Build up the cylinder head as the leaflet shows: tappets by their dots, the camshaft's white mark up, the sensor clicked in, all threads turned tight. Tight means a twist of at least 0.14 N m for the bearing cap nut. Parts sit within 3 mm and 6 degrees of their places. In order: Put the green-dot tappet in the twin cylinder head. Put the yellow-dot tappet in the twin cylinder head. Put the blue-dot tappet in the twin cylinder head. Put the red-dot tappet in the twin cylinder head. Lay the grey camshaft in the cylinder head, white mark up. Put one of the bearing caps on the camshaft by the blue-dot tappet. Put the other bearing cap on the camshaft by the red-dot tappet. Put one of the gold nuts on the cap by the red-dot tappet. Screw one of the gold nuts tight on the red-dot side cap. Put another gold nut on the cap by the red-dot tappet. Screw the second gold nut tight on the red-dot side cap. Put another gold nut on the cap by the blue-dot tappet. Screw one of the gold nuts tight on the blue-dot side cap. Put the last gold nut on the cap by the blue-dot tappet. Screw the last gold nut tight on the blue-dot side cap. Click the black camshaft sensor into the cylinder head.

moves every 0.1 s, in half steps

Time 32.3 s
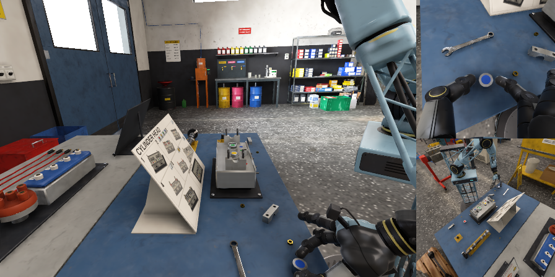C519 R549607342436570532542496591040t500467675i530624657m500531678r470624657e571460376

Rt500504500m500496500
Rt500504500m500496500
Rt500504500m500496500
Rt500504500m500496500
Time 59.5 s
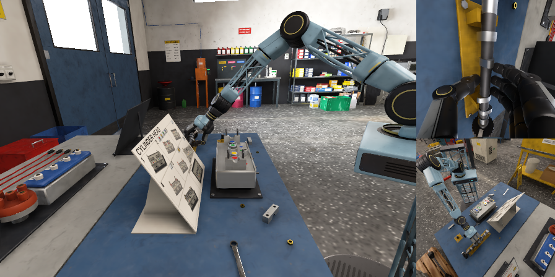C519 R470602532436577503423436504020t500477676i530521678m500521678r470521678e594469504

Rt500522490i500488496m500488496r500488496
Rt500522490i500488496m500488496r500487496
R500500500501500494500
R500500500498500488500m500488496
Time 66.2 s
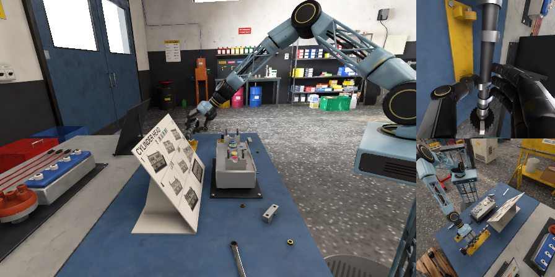C519 R474581536433574503426433504022t500475676i530518677m500520678r470523677e605459504

R531394459499500480500
R533392458500502477500
R537404447500502477500
R542422438501500479500
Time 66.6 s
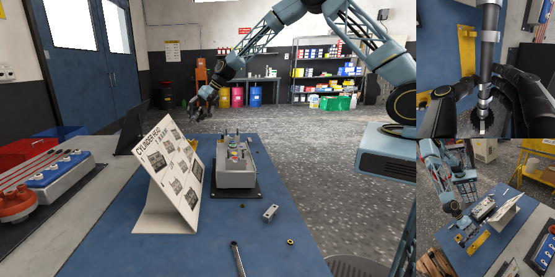C519 R481563527444583503417444505022t500475676i530518677m500520678r470523677e602441481

R553452429501500479500
R558470419500500477500
R564484410500500477500
R565488409498500478500
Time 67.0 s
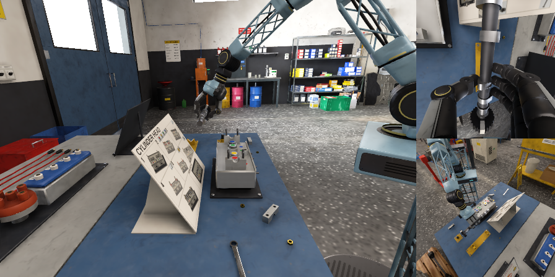C519 R492559510456590502410456505022t500475676i530518677m500521678r470522677e604430463

R568490409498500478500
R565490409500500477500
R564490407500500477500
R564490407500500477500e517474429
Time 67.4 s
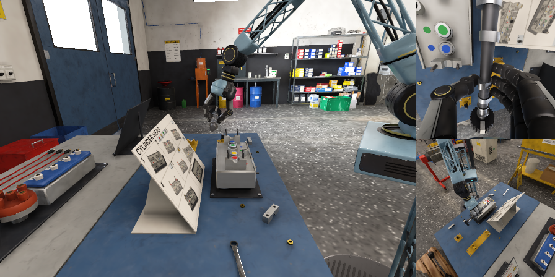C519 R506559492469595502405469505022t500475676i530518677m500521678r470523677e609423450

R565490409500500477500e518476434
R565492409500500477500e522478441
R560498415499500480500e516486453
R553508426499500480500
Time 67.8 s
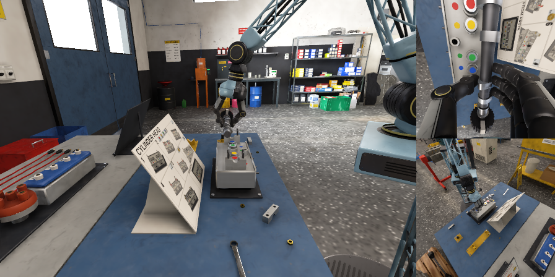C519 R518560474483598501402482505022t500476676i530519677m500521679r470523677e613419438

R538520446499500483500
R524532466500500487500
R511538486500500490500
R505534496t500522491i500490496m500487495
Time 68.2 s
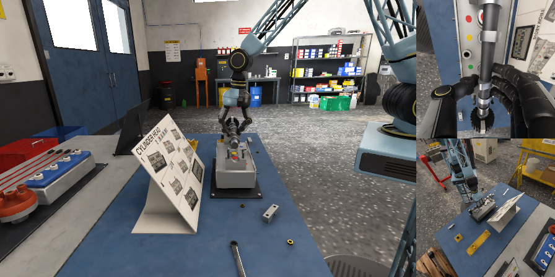C519 R523568468491600501401491506022t500476676i530519677m500521679r470523677e610420435

R501524502
R503516500
R503506500
R502500499
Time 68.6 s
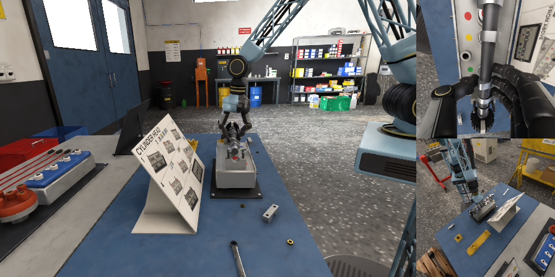C519 R523572468491600501401491506022t500476676i530519677m500521679r470523677e606422436

hold
hold
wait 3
R503488500
hold
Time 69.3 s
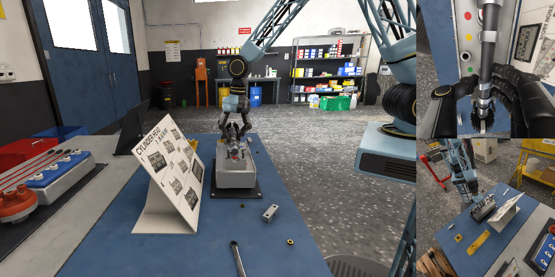C519 R523572468491600501401491505022t500476676i530519677m500521679r470523677e606422436

hold
hold
R500494500503498500500
R500498500504496499500
R502502499506496498500
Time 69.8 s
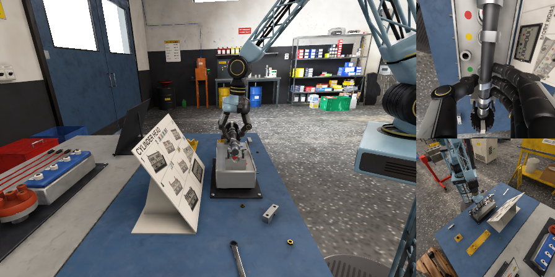C519 R523573468491600502400491504022t500476676i530519677m500521679r470523677e605422436

R501504502506498498500
R501506502
R502506499
R502506499
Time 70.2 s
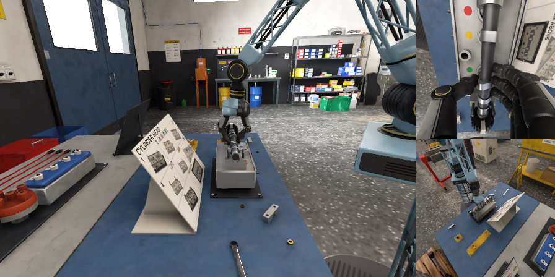C519 R523576468492600504400492503022t500476676i530519677m500521679r470523677e603424435

R502504499
R503502500
R503502500
R502498499
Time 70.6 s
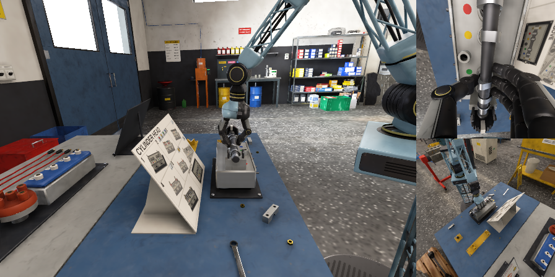C519 R523579468492600504400492503022t500476676i530519677m500521679r470523677e601424436

hold
R502492499
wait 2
R501500502t500511496i500495498m500493497r500497499
Rt500499500i500499500m500499500r500499500
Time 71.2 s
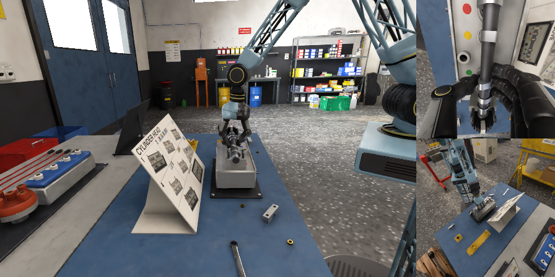C519 R523579468492600504400492503022t500476676i530519677m500521678r470523677e601425436

Ri500501500m500501500r500501500
hold
Rt500500499i500501500m500501500r500502500
Rt500499500i500501500m500501500r500502500
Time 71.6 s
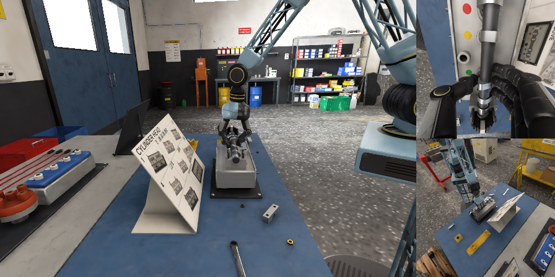C519 R523579468492600504400492503027t500473676i530521678m500523679r470525677e601425436

Rt500496500i500506500m500505500r500506500
Rt500491500i500511500m500510499r500511500
Rt500489499i500512500m500511499r500515500
Rt500493500r500509501
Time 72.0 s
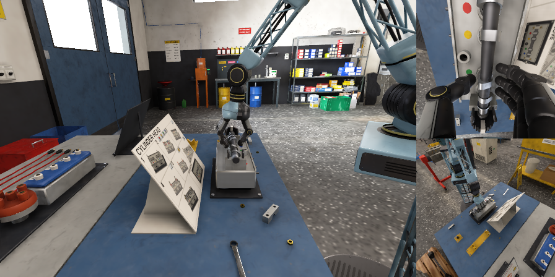C519 R523579468492600504400492503044t500465676i530531678m500532678r470537677e601425436

Rm500504500r500502501
Ri500502500
Rr500496500
hold
R502498499
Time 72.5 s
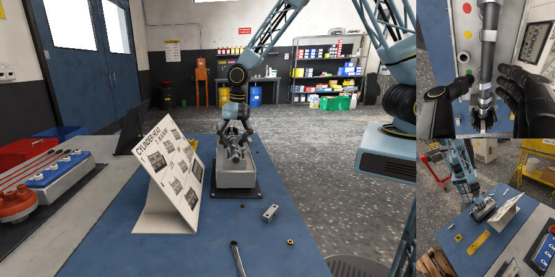C519 R523579468492600504400492503048t500463676i530534678m500535678r470535678e601425436

hold
R500494500
R500490500
R500476500
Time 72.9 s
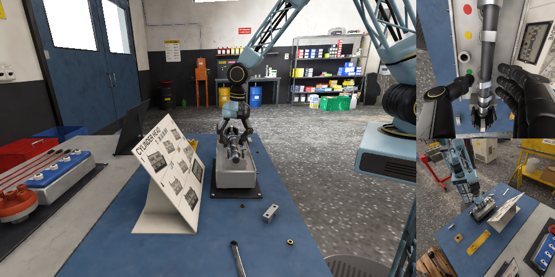C519 R523578468492600504400492503048t500463676i530534678m500535678r470535678e602424436

R500456500
R500442500
R501440502
R500452500
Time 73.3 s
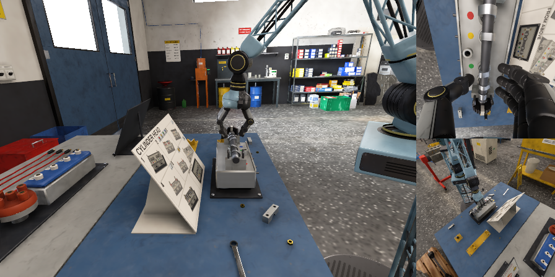C519 R523567468492600504400492503048t500463676i530534678m500535678r470535678e608421434

R500470500
R500488500
hold
hold
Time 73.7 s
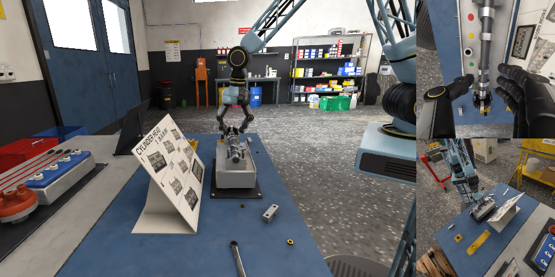C519 R523564468492600504400492503048t500463676i530534678m500535678r470535678e610420433

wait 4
R500500500
hold
hold
R500500500t500497501i500505502m500503501r500505501
Rt500484505i500524504m500516504r500521503
Rt500464505i500556499m500535504r500552501
